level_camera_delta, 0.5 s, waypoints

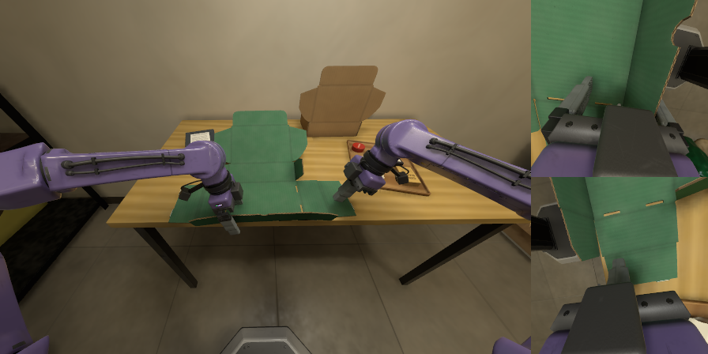R 219 400 342, -37 93 1, -3 -2 100, 0. L -87 438 305, 21 98 -1, 2 -2 -100, 93. Base. Head -1 43. Camera 456, 0 68 73, 100 0 0

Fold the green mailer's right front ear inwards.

R470522417498499496500 L500511500496500500501 B500500500
